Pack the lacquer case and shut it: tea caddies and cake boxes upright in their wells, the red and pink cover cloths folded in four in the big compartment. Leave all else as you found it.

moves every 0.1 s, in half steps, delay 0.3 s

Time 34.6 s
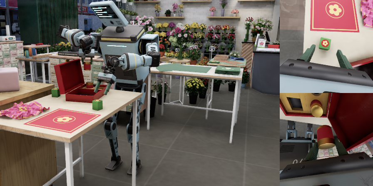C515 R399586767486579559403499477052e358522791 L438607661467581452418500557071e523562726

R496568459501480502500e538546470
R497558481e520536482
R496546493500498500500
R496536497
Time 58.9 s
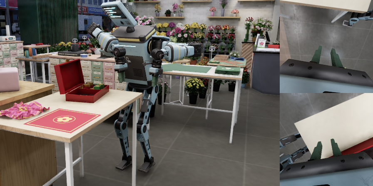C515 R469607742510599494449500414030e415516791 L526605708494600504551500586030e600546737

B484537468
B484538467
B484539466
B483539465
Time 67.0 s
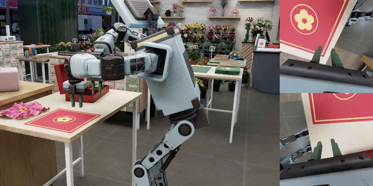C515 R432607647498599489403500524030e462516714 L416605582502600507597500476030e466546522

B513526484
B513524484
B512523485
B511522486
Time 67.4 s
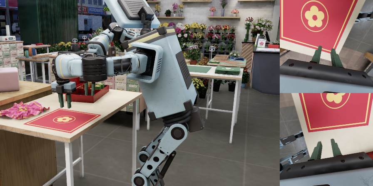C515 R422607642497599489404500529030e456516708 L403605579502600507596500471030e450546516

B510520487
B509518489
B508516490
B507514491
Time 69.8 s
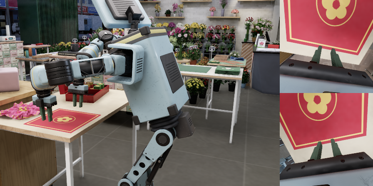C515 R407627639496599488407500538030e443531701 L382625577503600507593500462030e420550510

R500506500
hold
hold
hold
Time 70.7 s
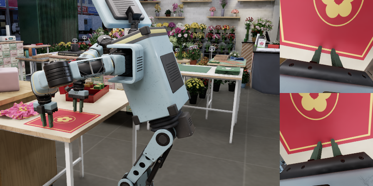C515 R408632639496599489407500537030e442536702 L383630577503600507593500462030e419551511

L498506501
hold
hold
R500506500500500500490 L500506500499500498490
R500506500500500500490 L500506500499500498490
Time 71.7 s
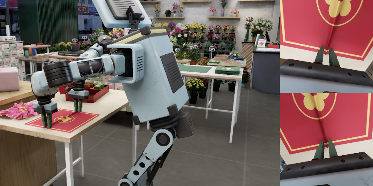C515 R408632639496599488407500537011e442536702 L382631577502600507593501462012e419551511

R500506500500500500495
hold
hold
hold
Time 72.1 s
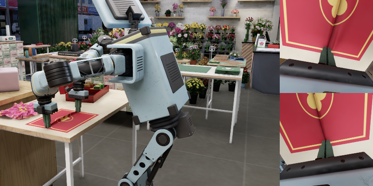C515 R408632639496599488407500537002e442536702 L382631577502600506593501462002e419551512

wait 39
R500504500 L502504499
R500502500 L502502499
R498498501 L500498500500500500495
R500492500 L500492500
R500488500 L500488500
R500492500 L500492500
hold
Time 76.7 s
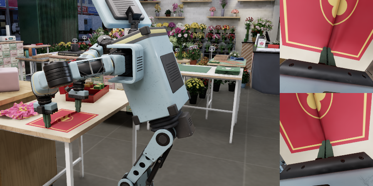C515 R408631639496599488407500537002e442536702 L382630577502600506593500462002e419551511

hold
hold
hold
R500484500 L500484500
R500464500 L500464500501500497500
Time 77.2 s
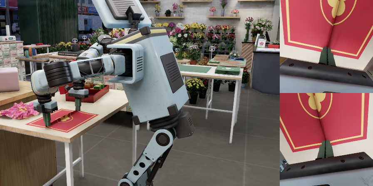C515 R408630639496599488407500537002e442535702 L382629577502600506593500462002e419551511

R502436499503502501500e510456506 L500436500
R503414501e515444510 L503414501
R514404504499500498500e518440517 L513402507499500498500
R528408510497500495500e522446532 L528406514497500495500
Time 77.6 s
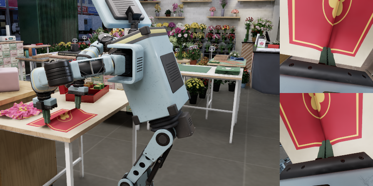C515 R408619638495599489408499538002e443530703 L382618577503600507593500462002e421549510

R554424521497500490500e526454545 L554424523495500491500e498486501
R576444532495498487500e531462558 L578444531495500487500e491486509
R588458537494498485500e534470563 L591458535494500485500e488484511
R588464537494500485500e535476561 L590462536494500485500
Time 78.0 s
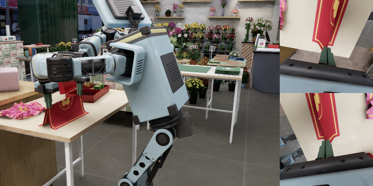C515 R414602641498599488408503538002e448518710 L389601580506600505593497462002e422544509

R574474533495500487500 L572472532495500487500
R548488526496500488500 L548486526496500488500
R508508523 L509508525
R471526522500500496500 L472526524500500496500
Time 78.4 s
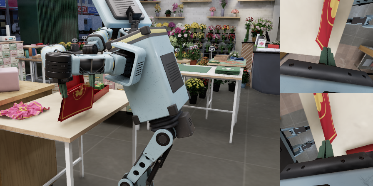C515 R432594648508598483408514537002e456512723 L407593587516599501592486463002e419541512

R443530524e488528502 L444532526
R428528527 L429530529
R425524529 L425528529
R423526530 L423528530e468500542
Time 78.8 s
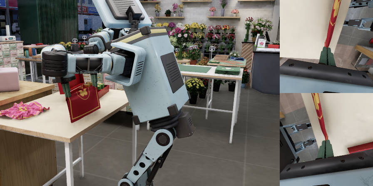C515 R428598654512598482409518537002e456517726 L403596592520598500591482463002e413541518

R425530529 L425532529e468500547
R428536527 L428536527
R432544525 L433544527
R432546525e479546477 L435548526
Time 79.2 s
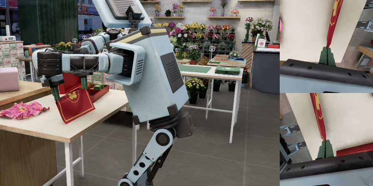C515 R411604660512598483409517537002e452525725 L387602599520598500591482463002e405542528

R438554524e480548475 L438556524
R443558521498500501500e481550474 L443560521
R449562519e481554469 L450564520
R455562518e486554469 L455564518
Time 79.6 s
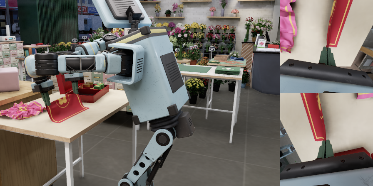C515 R395616667512598483409518537002e447536721 L371615606520598500591481463002e399547540

R468552513 L468552513
R479536507501500502514 L480536509499500503514
R490518503 L491518505
R498506501500500500500
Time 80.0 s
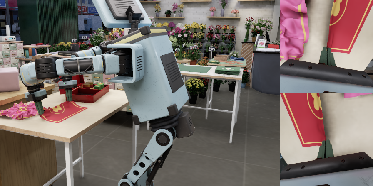C515 R387628670512598482409518537002e444547715 L362626609520598500591481463002e396553549

hold
R500496500 L500498500
R494484501 L494486501
R490470503 L488470504
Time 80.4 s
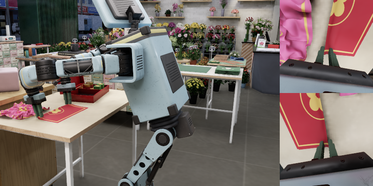C515 R386630671511598482409517537016e444550713 L361629610519598500591482463016e396554551

R491460500500504500500 L484458509500504500500
R498456496501510502500 L483456511501510502500
R517466484502520504500e509456520 L486466517502518504500
R535480472503528505500 L492478518502526504500e494484519
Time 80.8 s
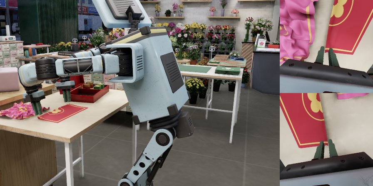C515 R384623671511598482410517539016e444547713 L358622611519598500590483461016e395552552

R543486466503532505500 L494484522502532504500
R544482463503534505500 L494482523505534504500
R543482461502536504500 L499484523505536504500
R536484462504534503500 L502484524503534505500
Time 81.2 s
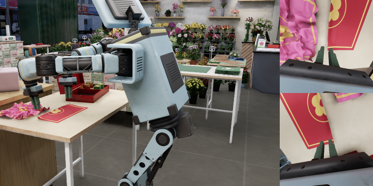C515 R392618665503598483419513558016e446537718 L357616615516599498581486442016e394549556

R522492477504520503500e503490501 L501490515502520504500
R507498492e501532518
Re499554523
R498500501e500556521
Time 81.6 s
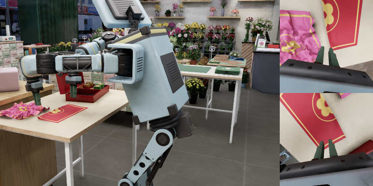C515 R398615658497599485432509572016e447530718 L357614619512599497568490428016e394548559

Re503554519
R500500500498500501500e504556516 L502500499
Re504558512
R500502500e504562507
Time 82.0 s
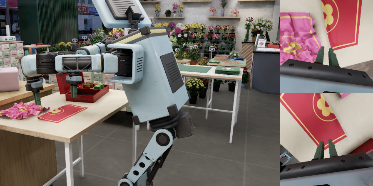C515 R398615658498599485432510572016e447542723 L357614619512599497568490428016e394548558

R501498497500502500512e504554503 L501498502500502500512
R513492482503516501500e500528496 L504492512503516501500
R525488466505530504500 L507486521504530503500
R527488458503534505500 L510488527504534503500
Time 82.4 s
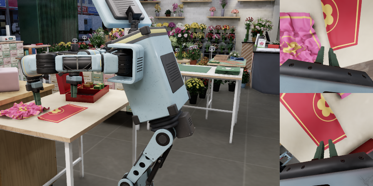C515 R398615658497599485433510574027e449555725 L357614619512599497567490426028e394548558

R521494459502534504500 L511494528504534503500e498492517
R512500459503536501500 L512502530504536503500
R507504462503536501500 L512504530503536501500
R505508463503536501500 L515508528503536501500
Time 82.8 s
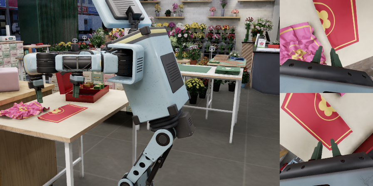C515 R403613649491599489454506589028e447555722 L359611625509600497545493411028e393547561

R503506464503536501500 L518506529503536501500
R501506468503536501500 L519506526504534500500
R497506470502536504500 L520506525504534500500
R495506471501536502500e491496462 L523506522503536501500e499498510
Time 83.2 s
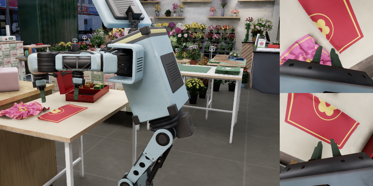C515 R404614641489599493477504597028e444555714 L362613631508600497522495403028e393547565

R494506472503534501500 L527506520503536501500e499496507
R491506475503534501500 L527504517504534500500e499500503
R490508478503536501500 L528506514504534498500e499502503
R490506481502536499500 L527506513502534499500
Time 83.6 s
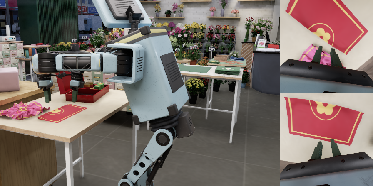C515 R403615635487599499505502600028e442555705 L367614636506600497495498400028e393548567

R490504482502532499500 L526506511503534501500
R493504488503524501500 L522504506502526499500
R495504491501514502500 L514502504502514499500
R498502496500506500500 L506500503502506499500
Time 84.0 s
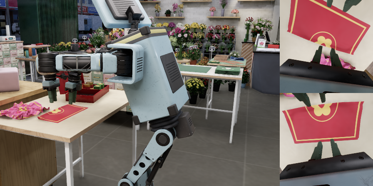C515 R401617631488599504531500595028e441556697 L373615639506600498469500405028e393548568

hold
hold
hold
R501514497 L497516499
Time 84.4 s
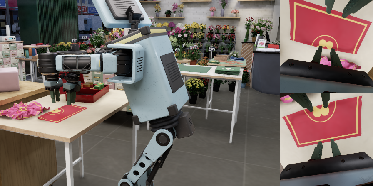C515 R400617629488599505537499593028e441556695 L375616639506600498462501407028e393549568

R500532496498502501500 L495534498498502501500
R500548496 L495550498
R500552496 L495554498
R501548497 L497550499
R500536500e502512495 L497536499
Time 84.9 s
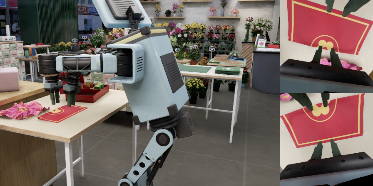C515 R400622629488599505538500592028e441560694 L375621639506600497462500408028e393552569

R500520500 L500520500
hold
hold
hold
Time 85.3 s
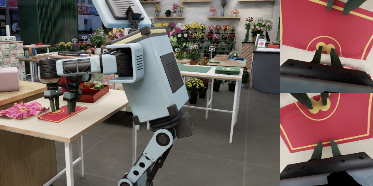C515 R400631628488599505538500592028e442563693 L374630639506600497462500408028e393556570

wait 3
R500504500 L502504499
R498506501 L502506499
hold
R500504500 L502508499
